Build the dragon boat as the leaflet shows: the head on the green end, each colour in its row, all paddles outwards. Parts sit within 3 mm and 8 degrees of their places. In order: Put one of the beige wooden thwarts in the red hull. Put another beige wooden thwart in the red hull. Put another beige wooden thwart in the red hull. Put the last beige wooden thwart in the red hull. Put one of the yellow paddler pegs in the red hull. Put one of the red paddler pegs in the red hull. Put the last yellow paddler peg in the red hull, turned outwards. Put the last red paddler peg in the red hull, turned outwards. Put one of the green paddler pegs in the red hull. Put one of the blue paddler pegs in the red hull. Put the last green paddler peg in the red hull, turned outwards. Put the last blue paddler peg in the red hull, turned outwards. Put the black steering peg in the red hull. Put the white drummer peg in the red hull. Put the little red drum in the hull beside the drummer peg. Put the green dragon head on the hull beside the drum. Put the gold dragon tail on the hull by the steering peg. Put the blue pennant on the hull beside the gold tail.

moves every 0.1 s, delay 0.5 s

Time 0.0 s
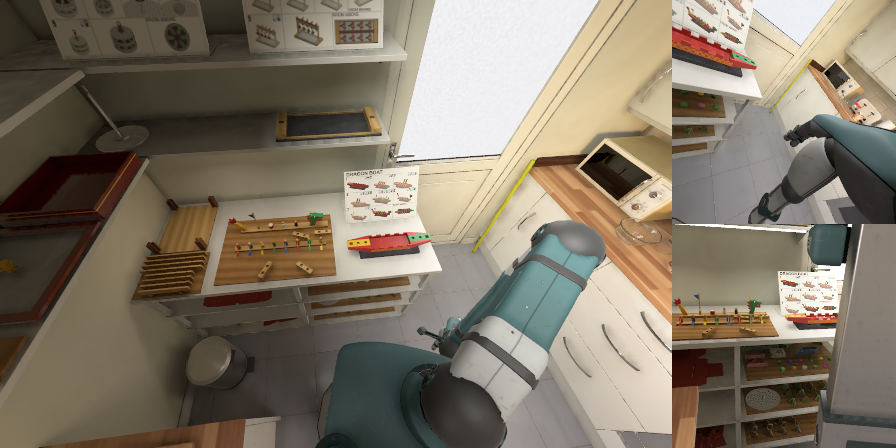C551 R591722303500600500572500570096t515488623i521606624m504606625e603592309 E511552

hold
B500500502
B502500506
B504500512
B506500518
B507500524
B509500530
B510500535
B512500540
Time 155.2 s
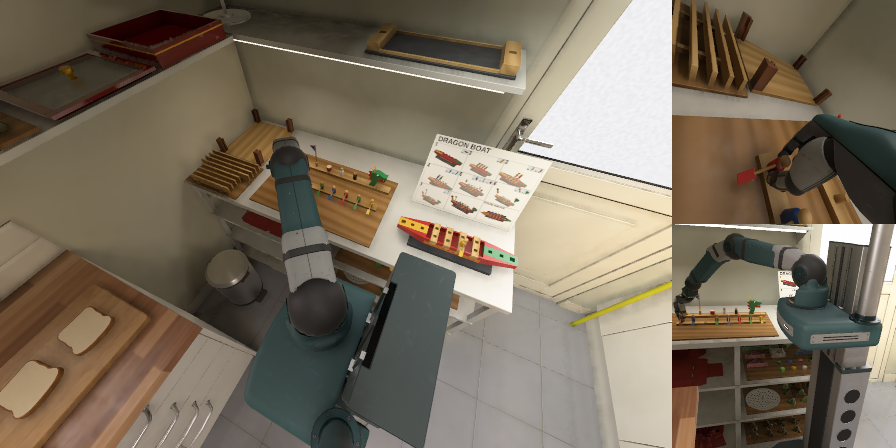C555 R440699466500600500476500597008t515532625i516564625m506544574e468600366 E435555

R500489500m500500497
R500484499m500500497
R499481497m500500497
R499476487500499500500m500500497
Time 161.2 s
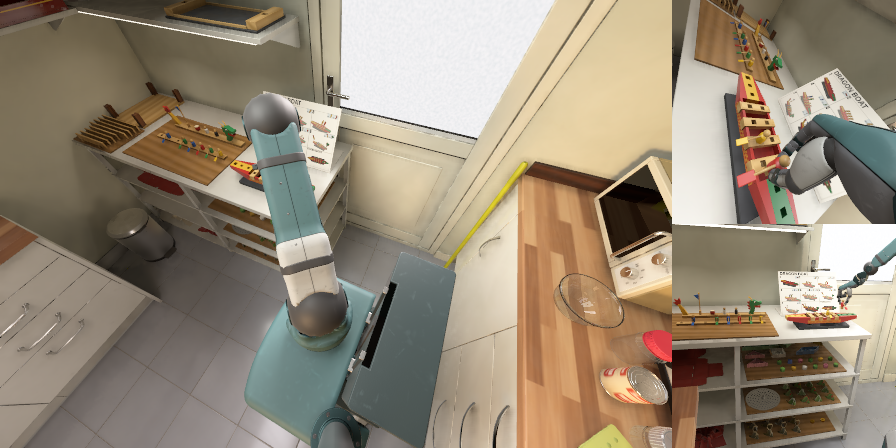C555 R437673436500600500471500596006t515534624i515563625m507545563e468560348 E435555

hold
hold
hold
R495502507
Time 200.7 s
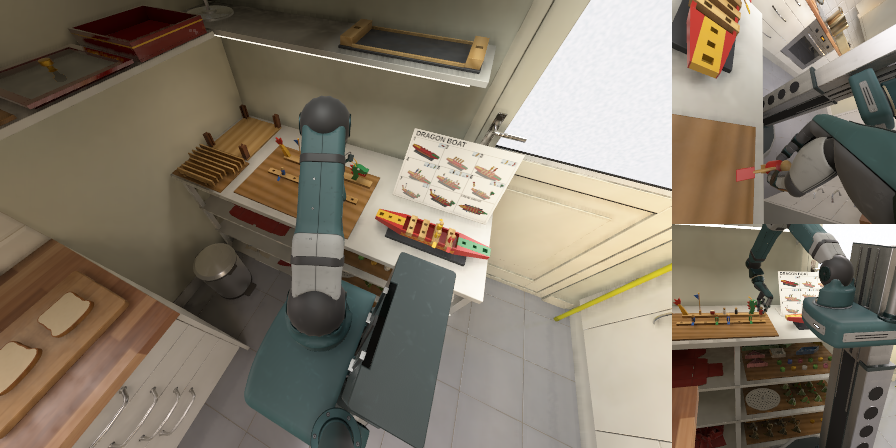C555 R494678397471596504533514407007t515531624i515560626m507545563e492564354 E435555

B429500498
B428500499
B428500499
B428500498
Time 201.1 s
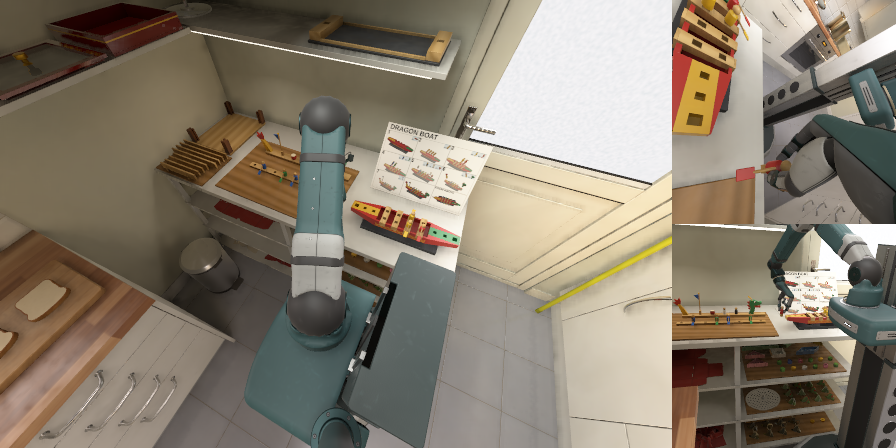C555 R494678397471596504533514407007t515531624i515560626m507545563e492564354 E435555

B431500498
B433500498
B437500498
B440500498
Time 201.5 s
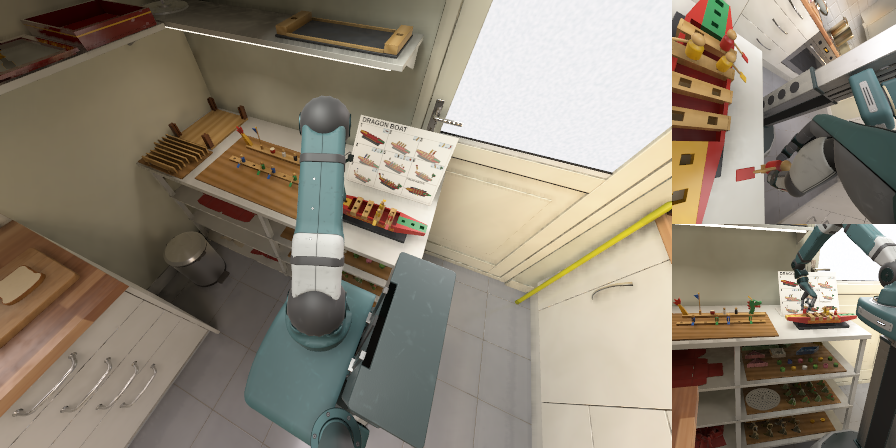C555 R494678397471596504533514407007t515531624i515560626m507545563e492564353 E435555

B444500499
B448500499
B454500499
B461500499
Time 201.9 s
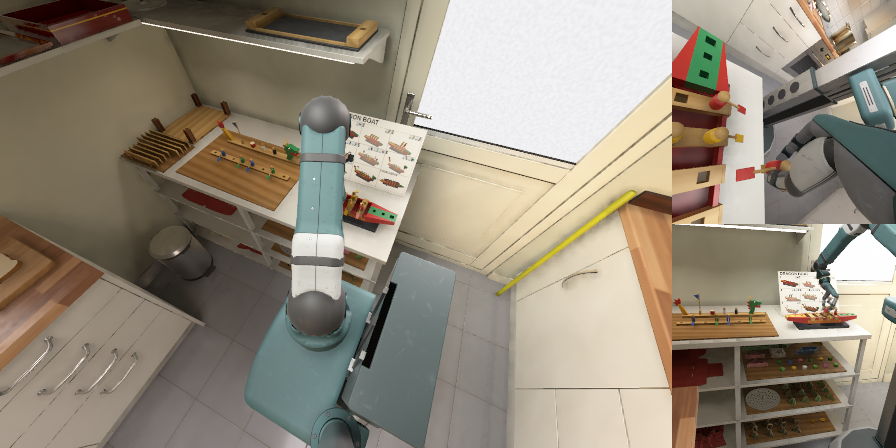C555 R494678397471596504533514407007t515531624i515560626m507545563e492564354 E435555

B467500499
R499500500 B473500500
B480500500
B487500500
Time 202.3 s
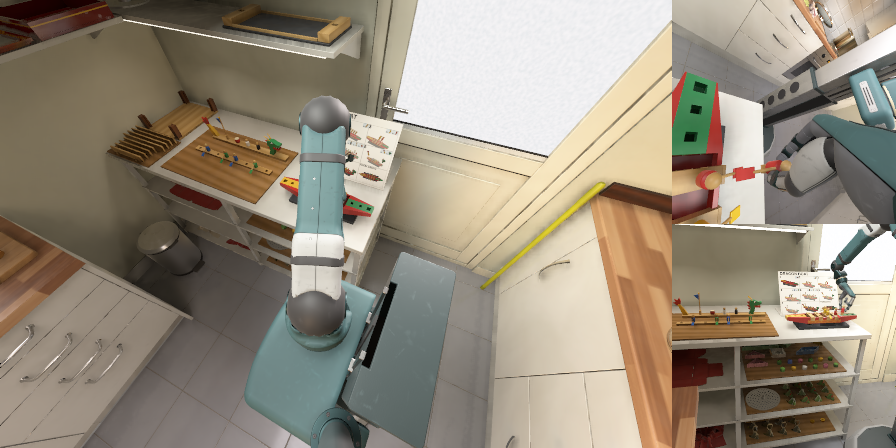C555 R494678397471596504533514407007t515531624i515560626m507545563e491564354 E435555

B494500500
hold
hold
R498500507
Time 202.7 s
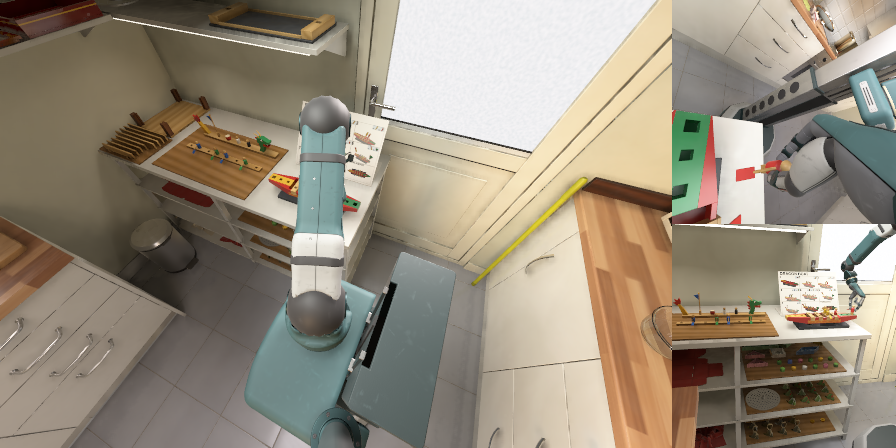C555 R494678397471596504533514407007t515531624i515560626m507545563e491564354 E435555

R497500516
R495502529499500499500
R493502540499500498500
R492502545499500498500
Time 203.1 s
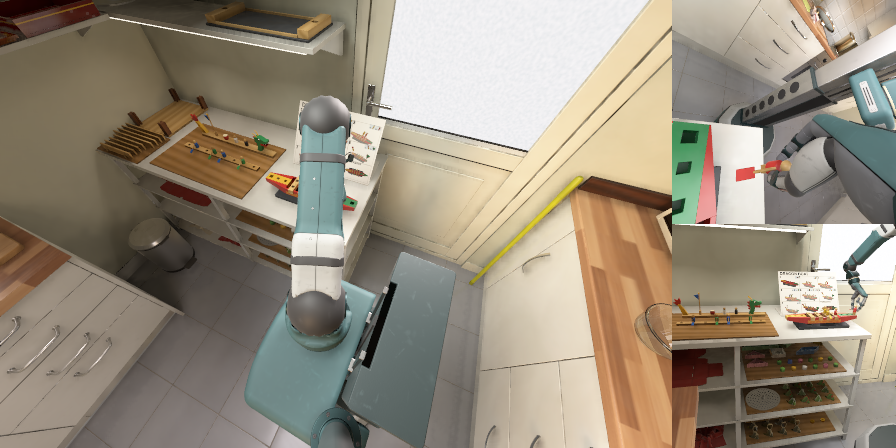C555 R494678397471596504533514407007t515531624i515560626m507545563e492564353 E435555

R491502547499501498500
R493503542
R494504535500501499500
R496505526
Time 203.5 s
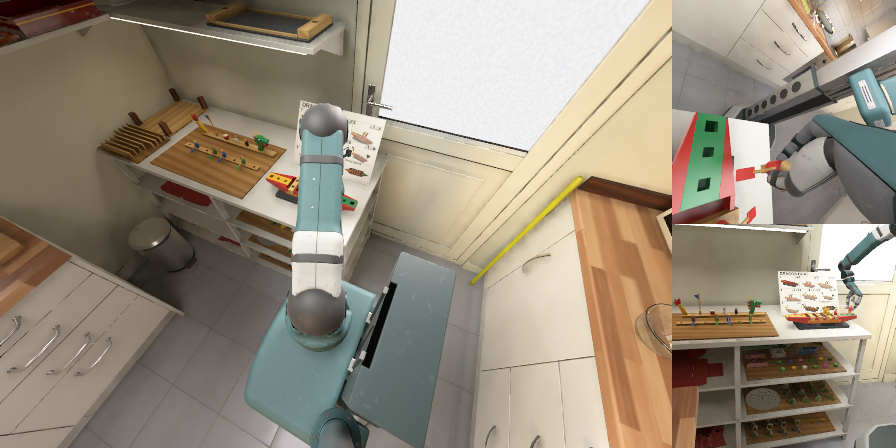C555 R492678409472596502534512407007t515531624i515560626m507545563e490573359 E435555

R498507517500500499500
R500508509
R501508503501500500500
hold
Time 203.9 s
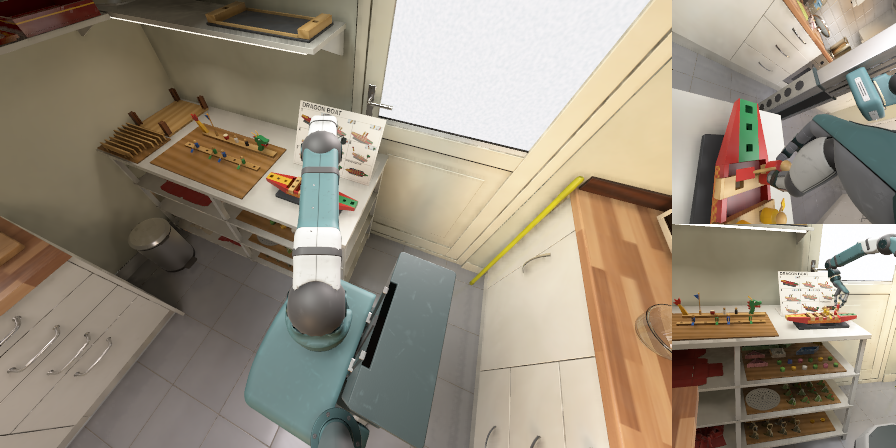C555 R488679427475597501533509406007t515531624i515560626m507545563e488596367 E435555

hold
R500500500
hold
hold
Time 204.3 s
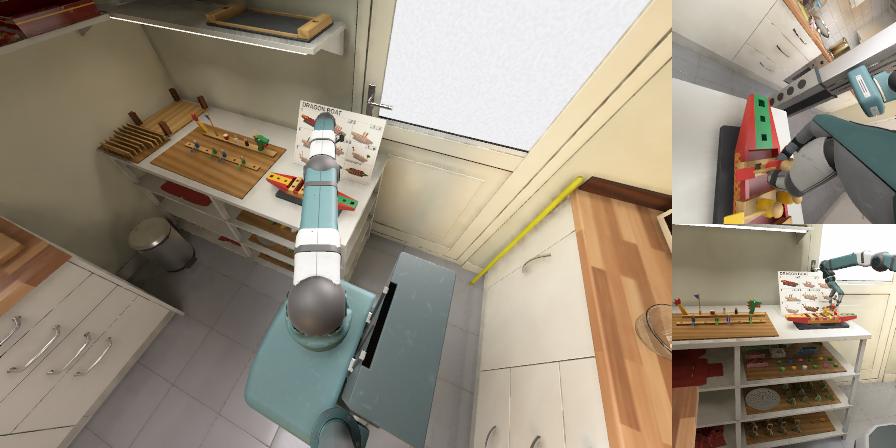C555 R488682431475597501533509406007t515531624i515560626m507545563e488610369 E435555

R500500500
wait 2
R501502499
R501505499
R501507499
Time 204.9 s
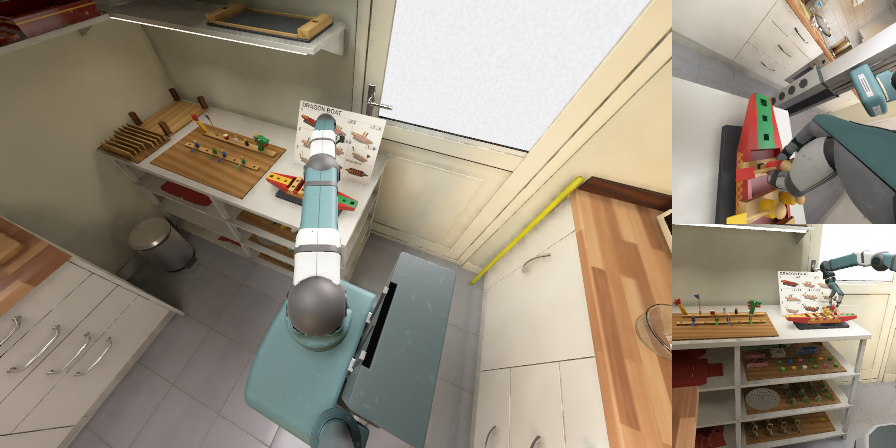C555 R488682431475597501533510406007t515531624i515560626m507545563e488610369 E435555

R500508500
R500505500
hold
hold
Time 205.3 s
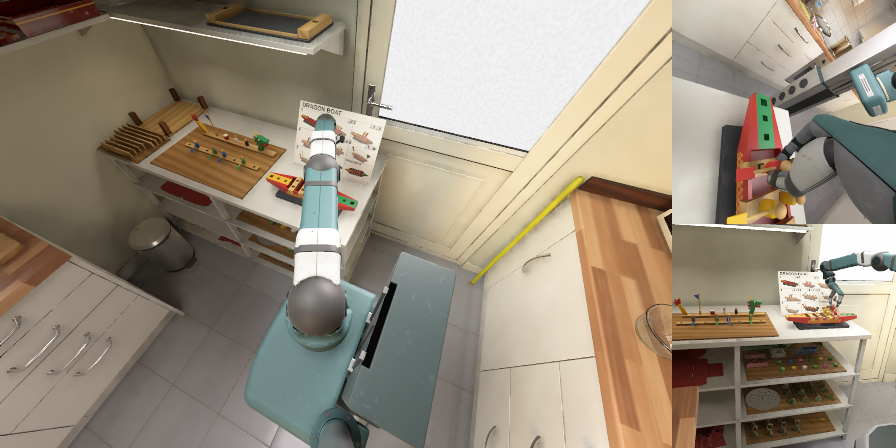C555 R488683431475597501533510406007t515531624i515560626m507545563e488610369 E435555

hold
hold
R500502500501501499500
R500504500
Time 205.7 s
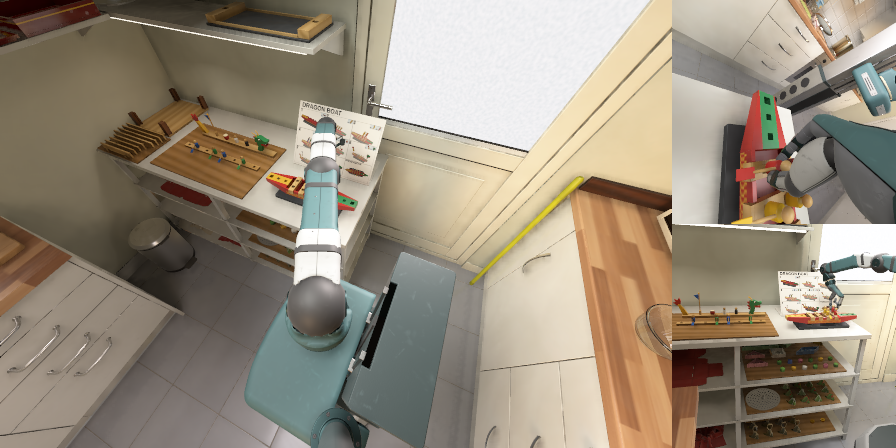C555 R488686431475597501533510406007t515531624i515560626m507545563e488612369 E435555

R499504500500500500500
R500503500
R500502500
hold
hold
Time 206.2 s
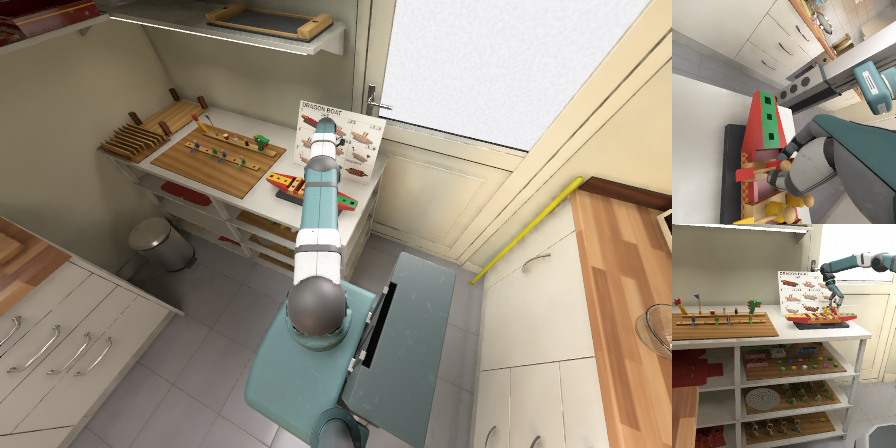C555 R488686431476597502532510406007t515531624i515560626m507545563e488611369 E435555

hold
Rt500503499i501496499
Rt500501500i500500501
Rt500498500i500502500
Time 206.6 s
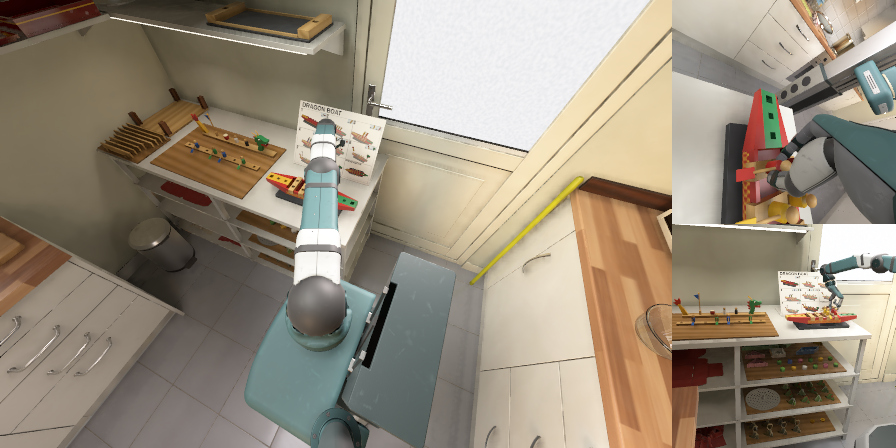C555 R488687431476597502532510406007t515531624i516560626m507545563e488612369 E435555

Rt500496500i499504499
Rt500494500i499507499m500500502
Rt500496500m500497504
Rt500500501i500503500m500500505
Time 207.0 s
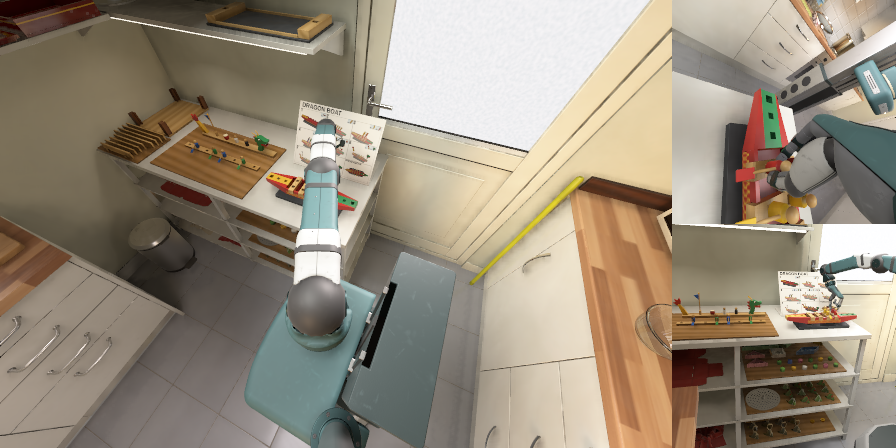C555 R488687431476597502532510406008t515530624i516561626m507545563e488612369 E435555

Rt500502500m500498505
R501495500m499500507
R503488499
R505484499501499501500
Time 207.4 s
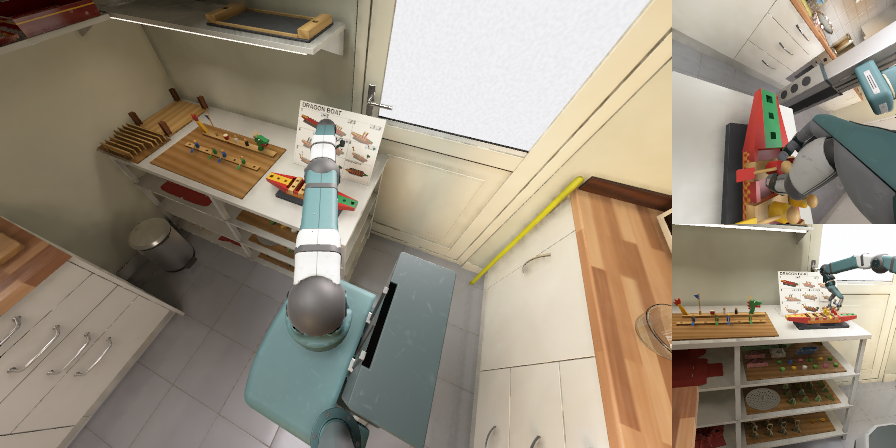C555 R488687431476597502532510406016t515525624i515567625m507544564e488612369 E435555

R505485500503496503500m500501502
R506489503507489508500
R508494506512480512500
R509497507515474514500
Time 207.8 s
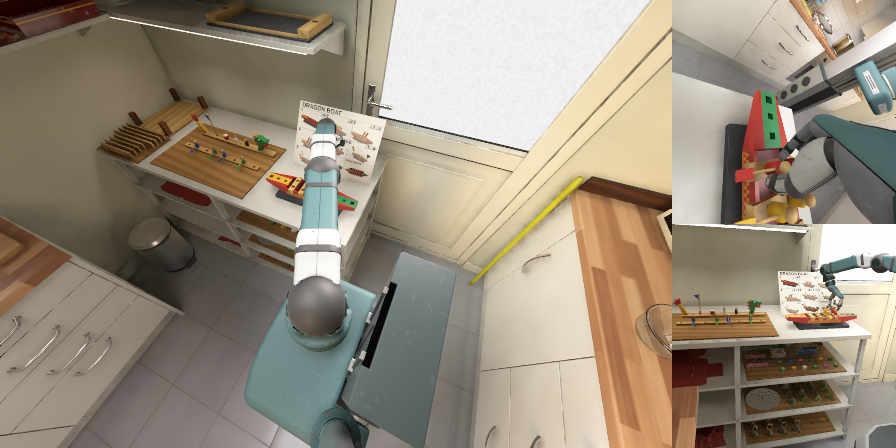C555 R489685431475597502532510406014t515527624i515568625m506543572e488609369 E435555

R509498507517470514500
R508500508518468512500
R507501509518467509500
R507501509518466507500
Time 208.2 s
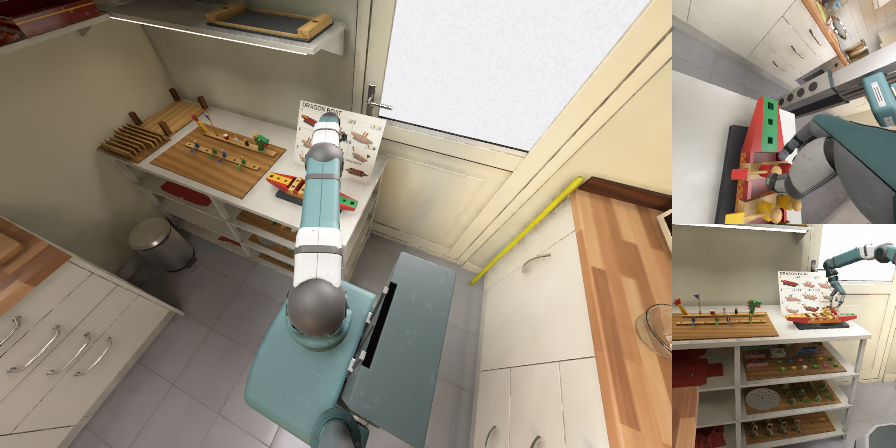C555 R491680433464593507545524414014t515527624i515568625m506544574e491595367 E435555

R507501509518466504500
R506501510517466502500
R505501510517465499500
R505501509516465497500
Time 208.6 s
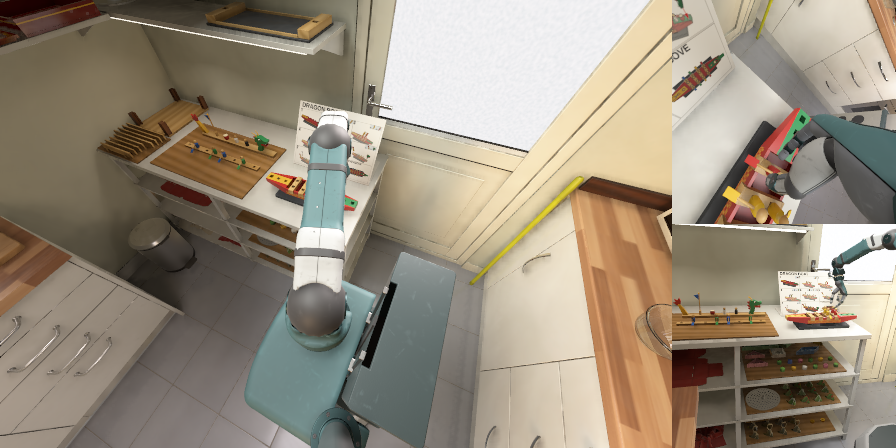C555 R494680436444583507571552453014t515527624i515568625m506544574e494582363 E435555

R505501509516465495500
R504501509516465492500
R503502508515466490500
R503501508515467488500
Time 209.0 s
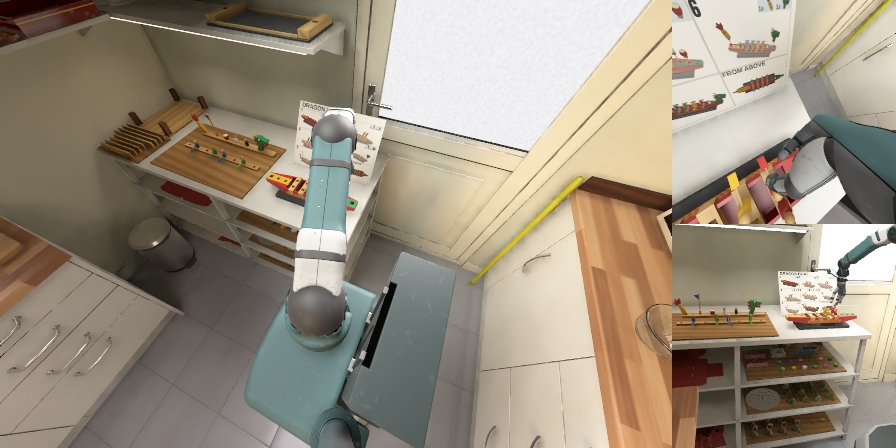C555 R497681440440580497580560509014t515527624i515568625m506544574e496576360 E435555

R503501508515467486500
R502502507514468485500
R501502506513470484500
R501501505511474484500
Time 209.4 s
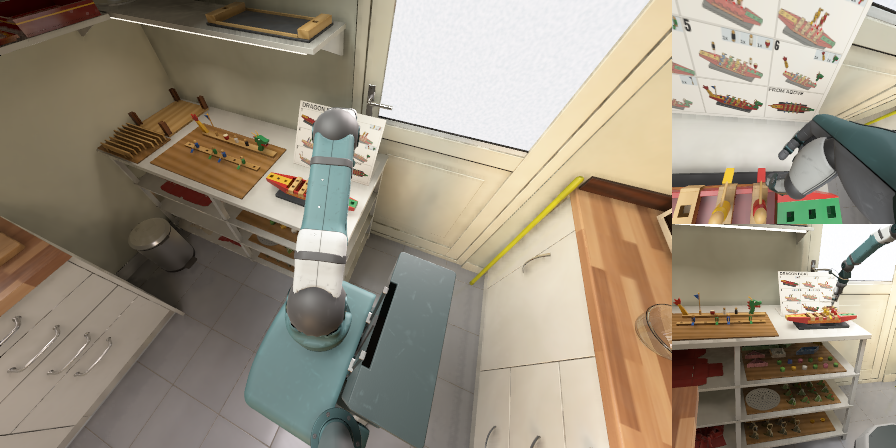C555 R499681444454588488567543561014t515527624i515568625m506544574e497572358 E435555

R501501504509479486500
R501501503507485490500
R500501502505491493500
R500501501503495496500
